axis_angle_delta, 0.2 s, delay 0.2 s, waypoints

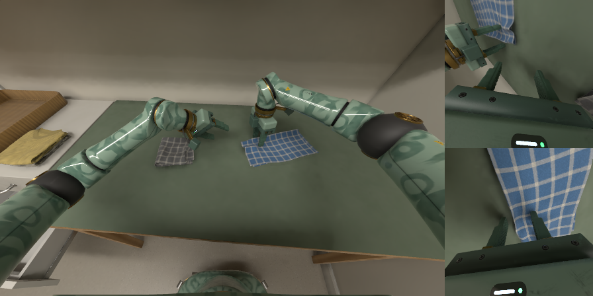R 608 -145 814, -6 -1 -100, -97 -25 6, 46. L 586 15 873, 35 -68 -65, 9 72 -69, 65. Base. Head 0 50. Camera 194 0 1252, 64 0 -77, 0 -100 0

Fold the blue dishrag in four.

right position: -0.1 0.0 -0.3; rotation: -0.04 0.99 -0.10 0.2; gripper: 4.1
left position: 0.0 0.0 0.0
base: 0.0 0.0 0.0
